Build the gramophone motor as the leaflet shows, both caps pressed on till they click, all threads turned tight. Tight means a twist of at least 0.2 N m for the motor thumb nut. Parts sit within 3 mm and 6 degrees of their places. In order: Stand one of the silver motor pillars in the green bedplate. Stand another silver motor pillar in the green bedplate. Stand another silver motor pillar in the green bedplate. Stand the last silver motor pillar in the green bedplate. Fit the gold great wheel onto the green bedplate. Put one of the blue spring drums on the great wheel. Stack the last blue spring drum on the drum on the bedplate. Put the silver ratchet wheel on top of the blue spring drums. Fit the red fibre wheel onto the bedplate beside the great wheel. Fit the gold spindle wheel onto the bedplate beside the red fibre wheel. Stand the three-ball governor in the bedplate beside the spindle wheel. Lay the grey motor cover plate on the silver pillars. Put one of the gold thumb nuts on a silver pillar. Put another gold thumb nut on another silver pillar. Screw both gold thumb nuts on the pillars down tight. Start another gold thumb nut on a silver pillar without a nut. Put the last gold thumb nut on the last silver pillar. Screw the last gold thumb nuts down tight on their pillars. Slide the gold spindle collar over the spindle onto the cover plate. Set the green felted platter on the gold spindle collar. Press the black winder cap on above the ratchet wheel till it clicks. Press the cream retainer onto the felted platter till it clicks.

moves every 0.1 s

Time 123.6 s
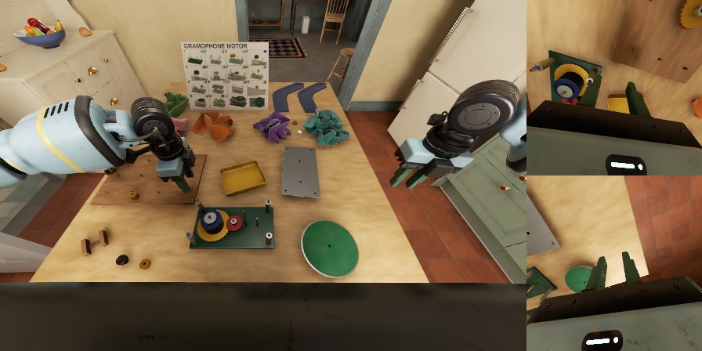C551 R591594318500600500598500483028e639539257 L444609331500600499494501600045e382549286 E500552

L459507528500503500504
L459507529500503500500e492498493
L459507529501503500503e496497497
L459506529501503501500
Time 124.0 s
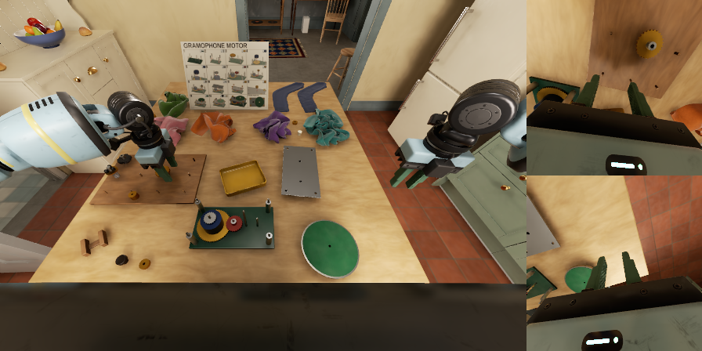C551 R591594318500600500598500483028e639539257 L426611344501600500498500600052e379548283 E500552

L460506528
L464507525500502500500
L469505521500503500500
L482503512
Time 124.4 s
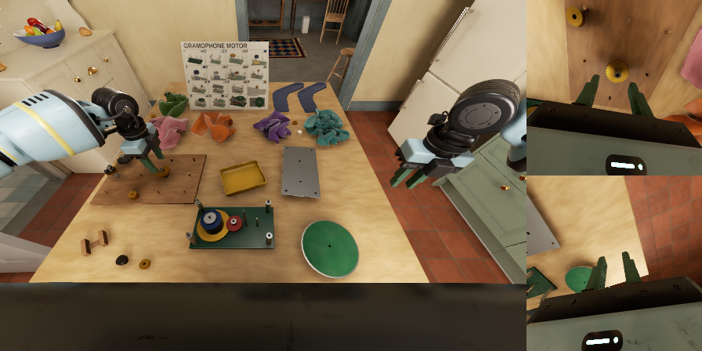C551 R591594318500600500598500483028e639539257 L411614354500600499502501600052e380549284 E500552

L495501504501500501503
hold
L501500500500500500500
hold
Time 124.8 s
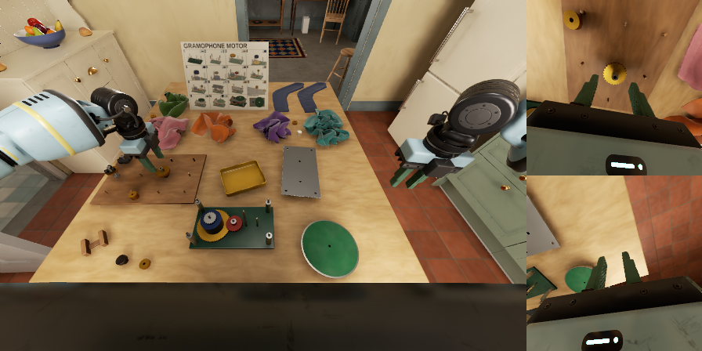C551 R591594318500600500598500483028e639539257 L411614354500600500502500600055e380549285 E500552

hold
hold
L500505500500500500494
L500510501
L500513501500500500494
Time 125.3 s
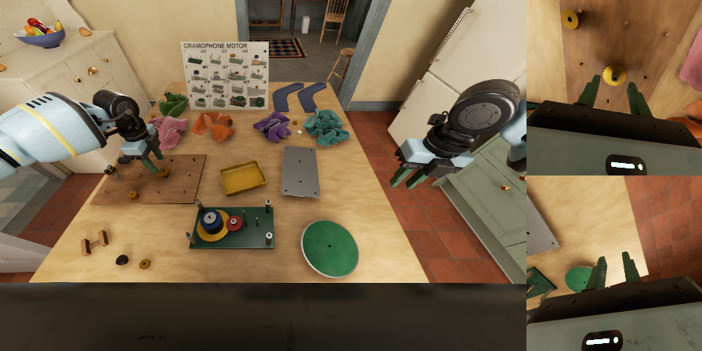C551 R591594318500600500598500483028e639539257 L411616355500600500502500600049e381550285 E500552

L500513501
L500514500500500500494
L500514500
L499509500500500500494
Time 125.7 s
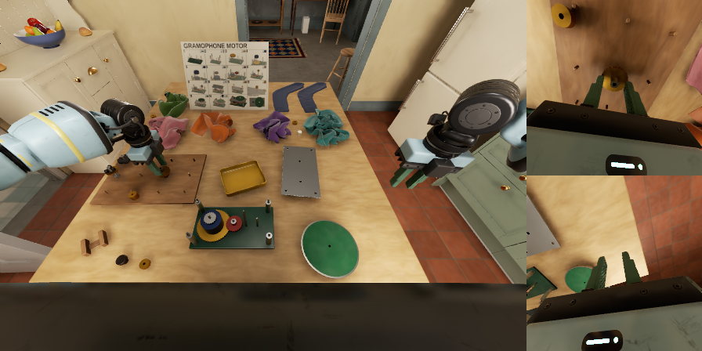C551 R591594318500600500598500483028e639539257 L411622355500600500502500600037e382553285 E500552

hold
L500500500501500500497
L500500500501500500494
L500500500500500500494
